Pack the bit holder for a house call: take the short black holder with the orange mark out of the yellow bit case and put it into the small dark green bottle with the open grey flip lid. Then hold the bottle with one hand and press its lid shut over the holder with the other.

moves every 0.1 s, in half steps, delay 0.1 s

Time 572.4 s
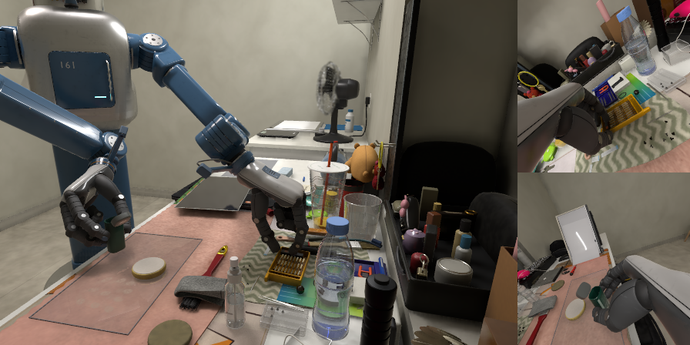C516 R418581412563560451439500421032t522539676i533591678m509592678r485561579l468559572e327482417 L511590410511599497404511527004t521451675i531410677m501440599r485443588l470443579e475547534

L495498503t501496499i498501500m500500495r500499496l500499497
L491492504t501500500i496498501m500499497r500499496l500499497
L491484504t500501500m500498498r500499497
L496480501i499498500m498498500r500499499
L504482499501504504500t500505501i500497500m498499502r500500502l501501502
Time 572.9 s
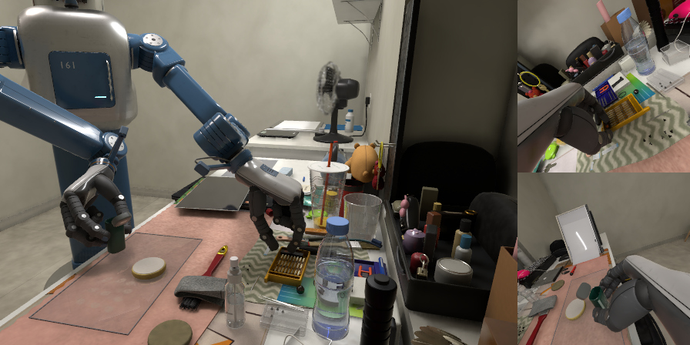C516 R418582412563560451439500421032t521539676i533591678m509592678r485561579l468559572e327482417 L510588410510599497404511528004t522450675i527409677m502439593r485441583l469441575e476547534

L513490497502506509500t499512502i499495501m498500506r500503505l502504505
L517494496504506509500t500515501i499493501m499500509r500502509l501502505
L515496495502506509500t500512501m499500507
L515494495502506509500i498498500m499499505r500499505l500500502
L513492497502506509500i498501500m499500503r500500503l501500502
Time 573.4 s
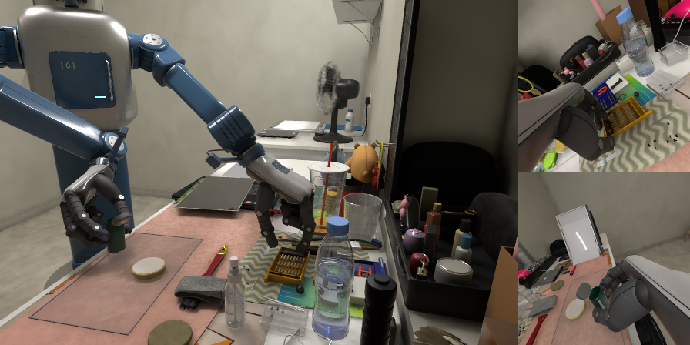C516 R418582412563560451439500421032t521539676i533591678m509592678r485561579l468559572e327482417 L514587409503600500406503533024t522465677i528400678m501439601r485443592l469444581e477544533

L506494499t500501500l501500502
Ll501500502
Rt502512497i500494498m500495498 Ll501500502
hold
Lm500499502r499500500
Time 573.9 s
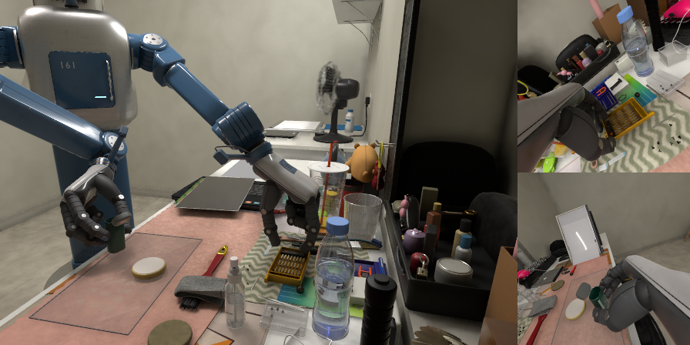C516 R418581412563560451439500421032t521539676i533591678m509592678r485561579l468559572e327482417 L515587409500600500406500535025t521466677i528398679m501440603r485443594l469444584e478543532

Li499502500
hold
L498498500500504500500
L498502500498508500500
L498506500498508500500
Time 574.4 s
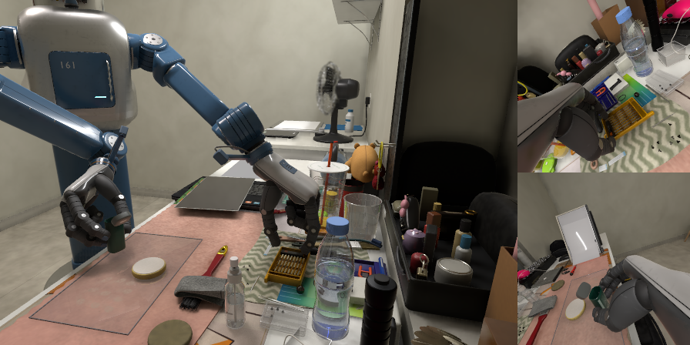C516 R418581412563560451439500421032t522539676i534591678m509592678r485561579l468559572e327482417 L515587408500600500407500537026t521466677i528398679m501440603r484443594l469444584e478543532

L496506501
L496504501r501500500
L496504501i496499499m501498503
L496502501500500498500t500496500i496502499
L496500501t500495500i497506499
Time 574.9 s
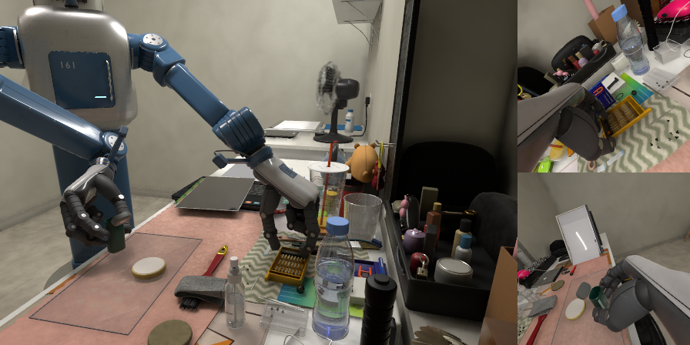C516 R418581412563560451439500421032t522539676i534591678m509592678r485561579l468559572e327482417 L515589409500600500408500539026t521466677i527396678m502440603r485443594l469444584e478544534

L496498501i498509500
L496498501499500498500t500496500i498509500
Lt500501500i498510499
L495500503t500500499i498501499
L498500501500500498500t500497499i499504498m499498500r500499497l501500499
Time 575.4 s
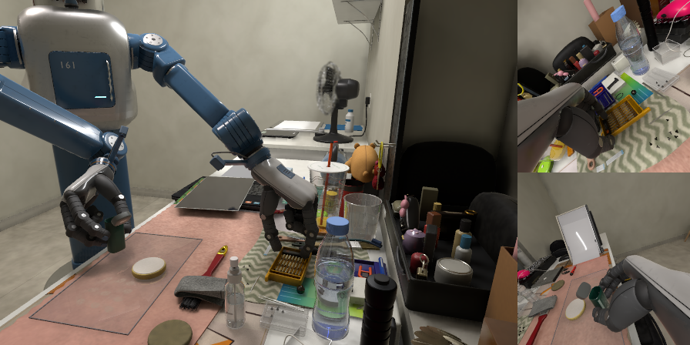C516 R418581412563560451439500421032t522539676i534591678m509592678r485561579l468559572e327482417 L515590409502600499408502539021t521462677i526398679m502441603r485443594l469444584e478545534

L498498501t500495499i499505499m500499498r500500496l501500496
Li499505499m499500496r500500496
Lm500500496r500500496l501499496
Lm500499497r500499496l501499497
Lm500499497r500499496l501499497
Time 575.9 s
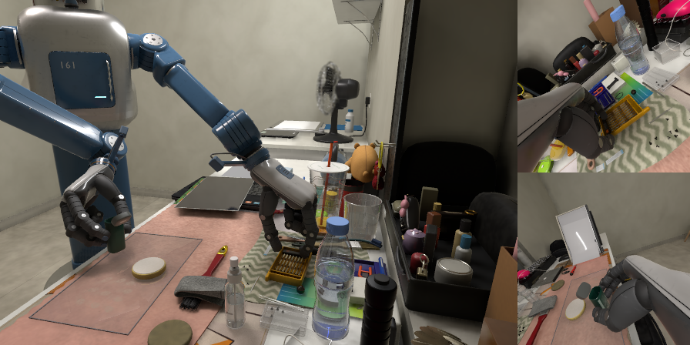C516 R418581412563560451439500421032t522539676i534591678m509592678r485561579l468559572e327482417 L515590409502600499408502539020t521460676i526398678m502440598r485443589l470443580e478545534

Lm500499498r500499496l500499497
L496496501499500496500i499504499m499499498
Rt503511497i499494499 L493496503495500486500m499498498r500499497
L491494504492500480500r500498498
L489494504491500477500m500499499
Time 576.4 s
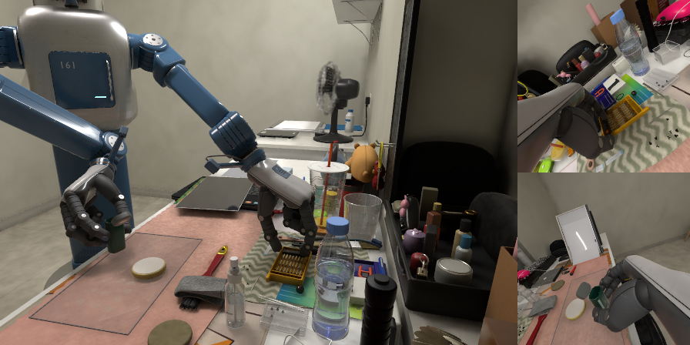C516 R418582412563560451439500421032t523539676i534592678m509592678r485561579l468559572e327482417 L514590409509600497408509539021t521460676i525398678m501438595r485442585l469442576e478546536

L491494504491500475500i499504500e498510510
L491498504493500476500e498508510
L491498504493500476500
L489498502491500477500
Rt500511498i499493498m499495498 L489496502491500477500i499504499
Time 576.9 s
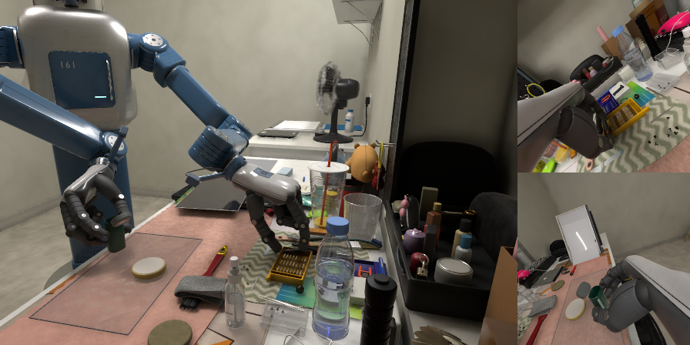C516 R418581412563560451439500421032t523539676i534592678m509592678r485561579l468559572e327482417 L513589409530595489413532537020t521459676i524399678m502438594r485441584l469442576e478549541

L491498504491500475500
L491498504491500475500
L489498504491500475500
L491498504493500476500i499503500
L491500504493500476500
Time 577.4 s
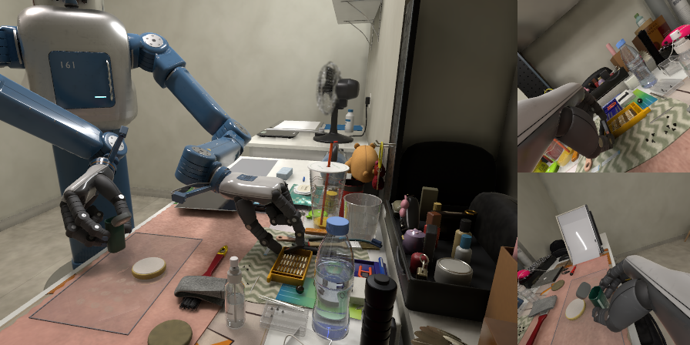C516 R418581412563560451439500421032t522539676i534591678m509592677r485561579l468559572e327482417 L512588410550585482422553534019t521459676i523400678m502438594r485441584l469442576e476553544

L491500502491500475500
L489502502491500475500i499503499
L491500502493498478500t500499500i499504499e491506494
L493500503494500482500
L496498501493500484500t500499500l501500500
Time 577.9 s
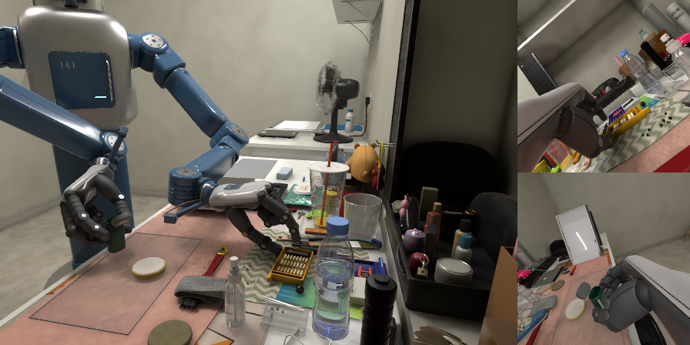C516 R418582412563560451439500421032t522539676i534591678m509592677r485561579l468559572e327482417 L511588410566571476435570529017t521457676i523401677m502438593r485441584l469442576e474556545

L497498503495500485500
L495500503495500485500
L495500503495500486500
L494500501495500486500
L496498501495500485500
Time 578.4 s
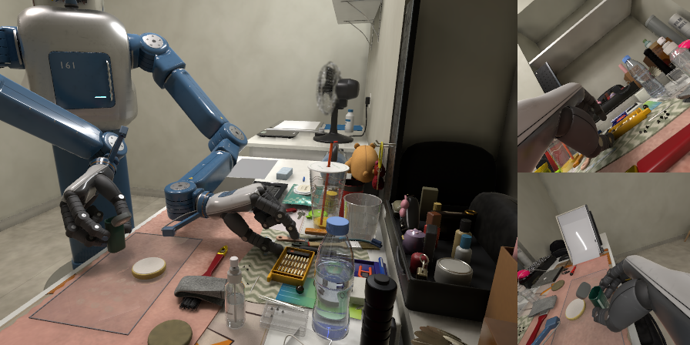C516 R418581412563560451439500421032t522539676i534591678m509592677r485561579l468559572e327482417 L511588410575561473445579526016t522457676i523401677m502438593r485441584l469442576e473557546

L496498501495500488500
L498496501497500493500
hold
hold
hold
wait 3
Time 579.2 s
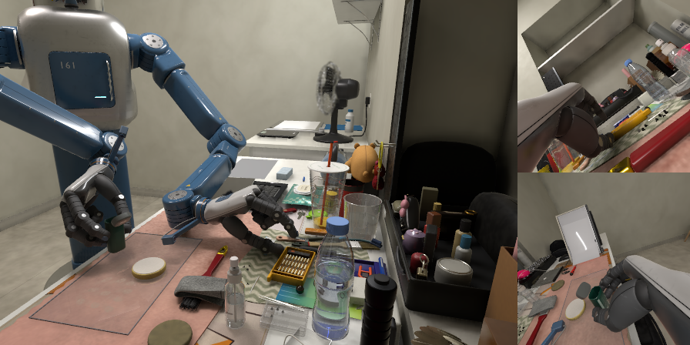C516 R418581412563560451439500421032t522539676i534591678m509592677r485561579l468559572e327482417 L511587410579554472451584524016t521457676i523401677m502438593r485441584l469442576e471558545

hold
hold
hold
Rt500512498
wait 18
Lr501500500
hold
hold
hold
hold
hold
hold
Rt501512497m500496499
hold
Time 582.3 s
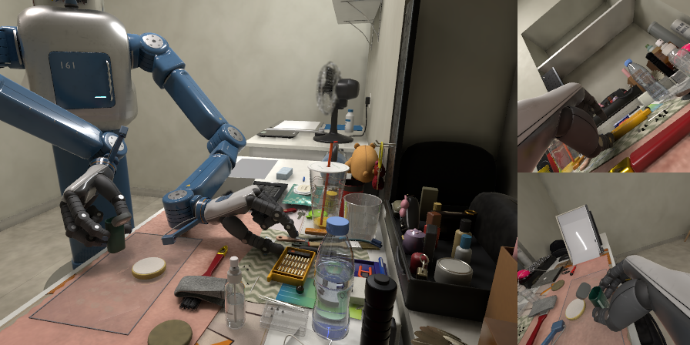C516 R418581412563560451439500421032t522539677i534591678m509592677r485561579l468559572e327482417 L511587410579554472451584524016t521457676i523401677m502438593r486441584l469442576e471558545

Lr499500500
hold
L500498502500500502500m498499501
L500494502503500507500t500502500i499502500m498500502r500501502l500501502
L502492500505500514500t500507501i499501501m499500506r500499505l500500504
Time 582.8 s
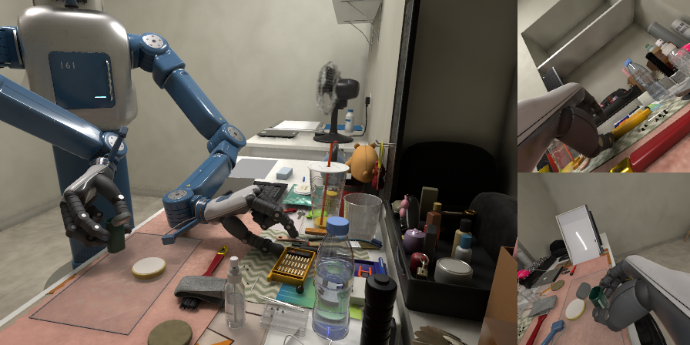C516 R418581412563560451439500421032t521539677i534591678m509592678r485561579l468559572e327482417 L511587410579555471450583524016t521457676i523401677m502438593r485441584l469442576e472558545

L504486499507500522500t500509501i499500501m499500509r500499506l501502507
L506484499510498529500m499500508r500499505
L506484499511498531500m500500506r500500503l501502504e514480491
L505484497511500533500r500501502l501500502
L507482497512500536500m500498505l501500502
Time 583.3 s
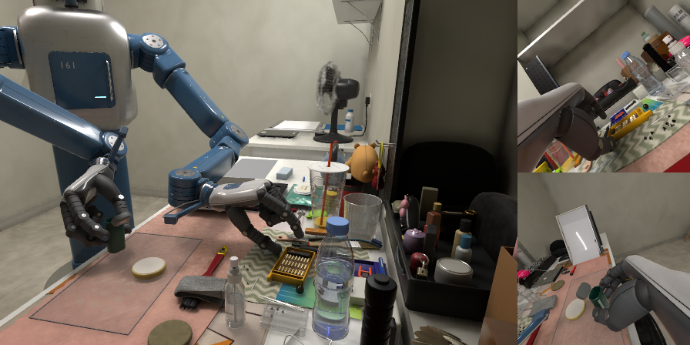C516 R418581412563560451439500421032t521539677i534591678m509592678r485561579l468559572e327482417 L512586410565572477434569529026t521465677i523396679m500441599r485441591l469444583e474555545

L509484498512500536500m500499504r500501502l501500501
L511486498513500534500m500498504
L511490498511500533500r500501501
L511490498511500533500r500501501
L511494498513500534500m501498503
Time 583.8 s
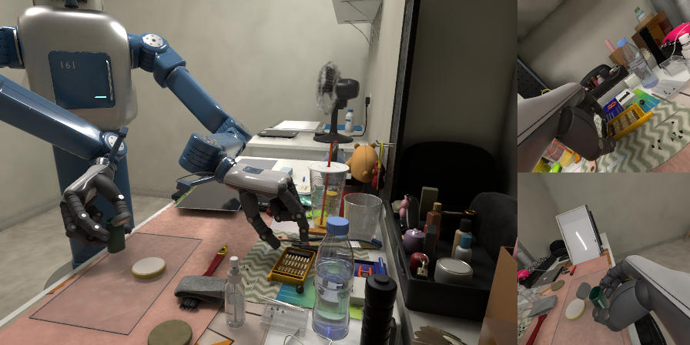C516 R418581412563560451439500421032t521539677i534591678m509592678r485561579l468559572e327482417 L514585409539591486416541536026t521466677i523395679m500442601r485442593l469445585e477551542

L509498496513500534500m501497503
L507498496511500533500m501498503
L506498499508500529500m500497503r499500501e505476472
L506498499507500524500i499506499m500498503
L504498501506500518500m500497503
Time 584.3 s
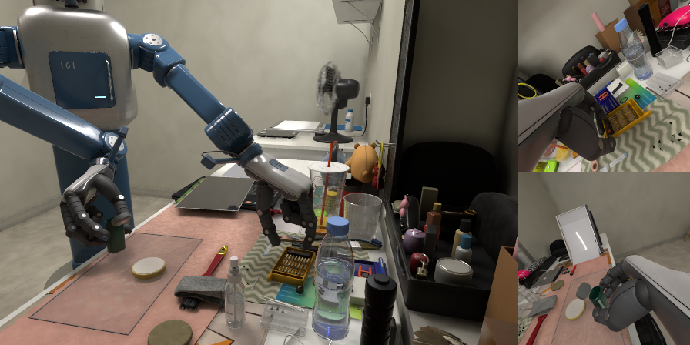C516 R418582412563560451439500421032t521539677i534591678m509592678r485561579l468559572e327482417 L515586409509600497408510538026t521466677i523395679m501442601r484443593l469445585e479545536

L502496500504500511500
L498496500
hold
hold
Li499501500m502496505
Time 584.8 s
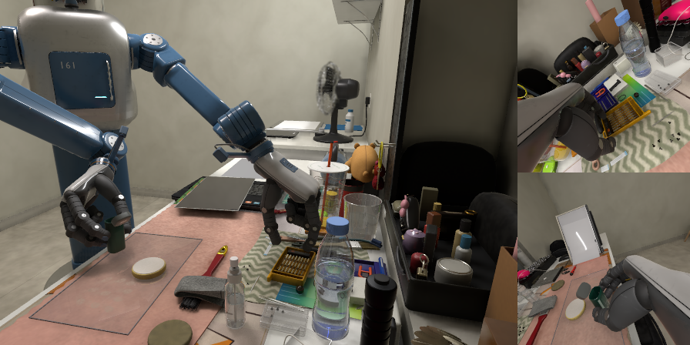C516 R418581412563560451439500421032t521539677i534591678m509592678r485561579l468559572e327482417 L515586409500600500408500539026t521466677i523396678m501442601r484443594l469445585e479543533

L500494502499500498500t500498500i499504500r501500500
L497490503499500496500
L497486505497500493500i499506499
L494484507496498491500
L494492507496498491500m500497503
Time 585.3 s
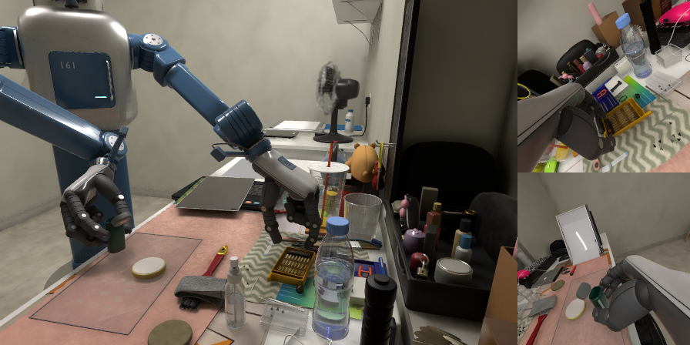C516 R418581412563560451439500421032t521539677i534591678m509592678r485561579l468559572e327482417 L515585409502600499408502539026t522464677i523392679m502441602r485442594l469445585e479543535

L497502505498500491500i499509500
L497508505499500494500t500498499i499503499m500497502r500500499l501500499
L497506503499500496500t500499500i499501500m500497503r499500500l501500500
Li499504499
Lt500501500i499508500m500498503
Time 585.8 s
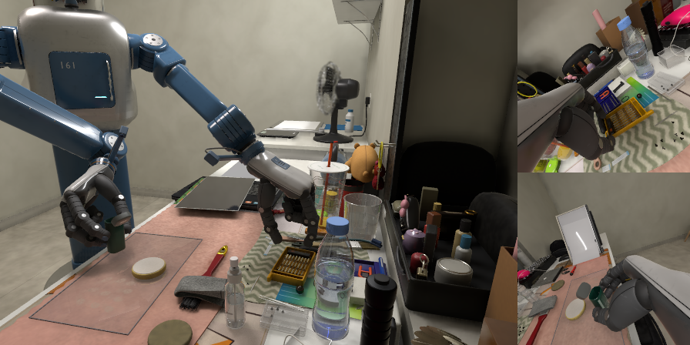C516 R418581412563560451439500421032t521539677i534591678m509592678r485561579l468559572e327482417 L515585410509600497408510538025t522463676i523393678m502440602r485442593l469445584e479545537

Li499511500
hold
Li499501499
L498498501t500495500i499505499m500498501r500500498l501500498
Rt502512497i498493498m500495498 L498502501t500491498i499509498m501499498r500500496l501499496
L498504501t500491498i499510498m501501495l502499496
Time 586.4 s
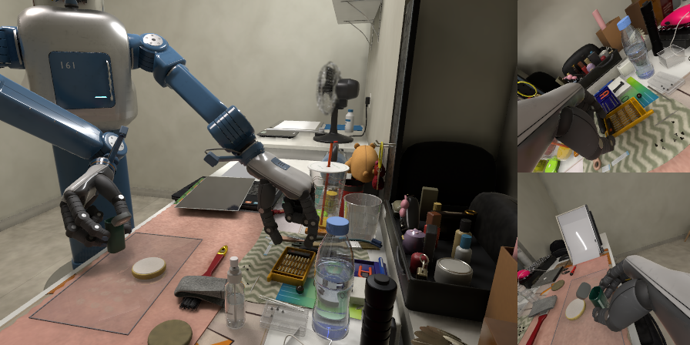C516 R418581412563560451439500421032t521539677i534591678m509592678r485561579l468559572e327482417 L515586410510599496408510538024t522461676i524393678m502440602r484443593l469445584e479545537

L496504501498498500500i499509499m501500495r500499496l502499496
L496504501t500508502i499498501m500497507r500500504l501501503
L498506501i499499501
L500508502i499501501
L498508501i499505500m500498504r500500501
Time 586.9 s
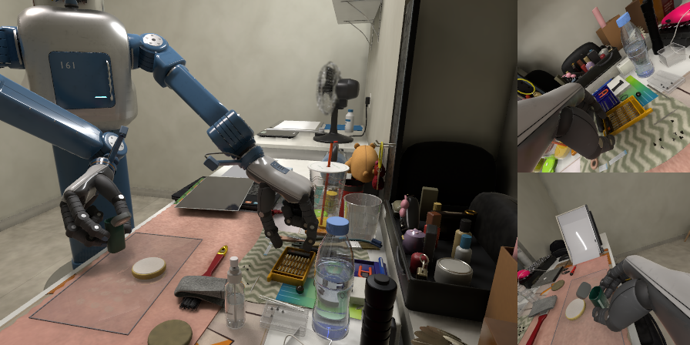C516 R418581412563560451439500421032t522539676i533592678m509592678r485561579l468559572e327482417 L515588410510599496408511537024t522463677i524394678m503440602r484443593l469445584e479547538

L498508500i498509500
L498508500t500497499i499503499
L498508501t500493499i499507499m500497500r500500498l501499498
L495510503t501490498i500510498m500499497r500500496l501499496
L498496501m500500495r500500496
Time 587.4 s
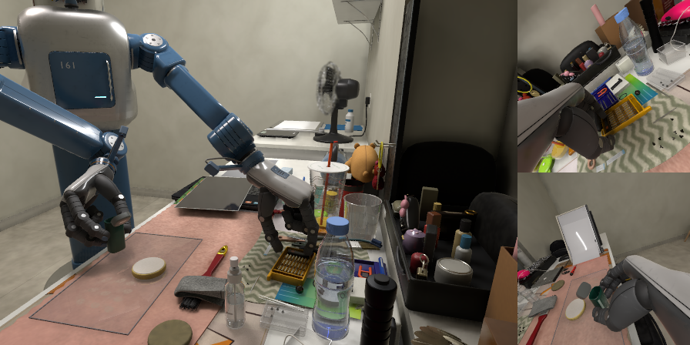C516 R418581412563560451439500421032t522539676i533592678m509592678r485561579l468559572e327482417 L515590410510599495408511537022t522460676i524393678m503440602r485443593l470444584e478547538

L498496501t500495499m500500495r500500496l501499496
Lt500496499i499506499m501500495r500499496l501499496
Lt500496499i499504499m501500496r500499496
Li499504500m501499496r499499496l501499497
Lt500496500i499504500r499499496l500499497
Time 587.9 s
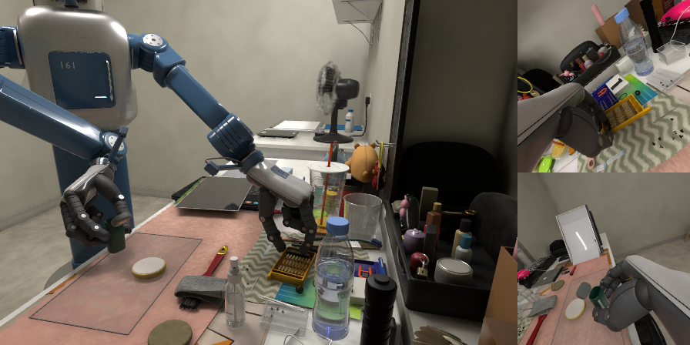C516 R418581412563560451439500421032t522539676i533592678m509592678r485561579l468559572e327482417 L515590410510599495408511537010t522453675i523403677m504440594r485442586l470443578e478547538

L498498501m500498498r499499496l500499497
L496500501t500499500i499501500m500498499r500499496l500499497
L495500503t500498500i500501500m500498501r500498499l501500499
L493502503m501499502r500499501l501501501
L493502503i500502500m501499503l501501502
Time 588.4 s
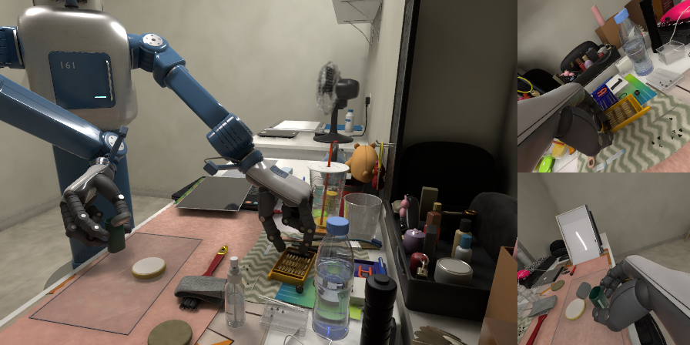C516 R418581412563560451439500421032t522539676i533592678m509592678r485561579l468559572e327482417 L515590410510599495408511537010t522452675i522403677m504438591r485441581l468441574e478548538

L493502504m501500503r500500502
L493504504t500499500i500504500l501500501
Lt500498499i500506499m500499501r500499500l501500500
Lt500497499i500507499m500499499r500499498l500500499
Lt500496499i500508498m501498498r500499497l500499498
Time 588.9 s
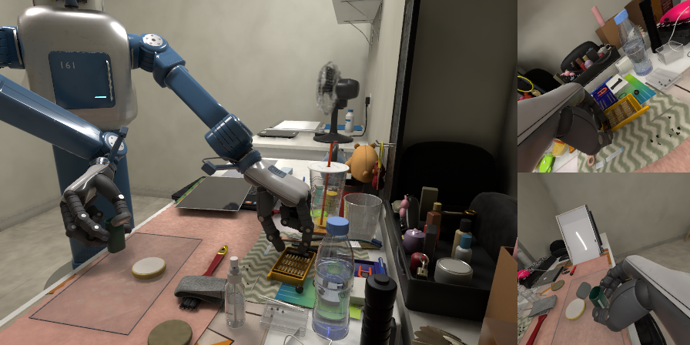C516 R418581412563560451439500421032t522539676i533592678m509592678r485561579l468559572e327482417 L514590411510599495408511537009t522450675i522402678m505438593r485440584l469442576e478548539

Lt500499500i500505499l500499498
Lt500501501i500503500m501499501r500500499l501500500
Lm500500503r500501502l501501502
L493500504i500502500
L488494505t500499500i500504500m500500502
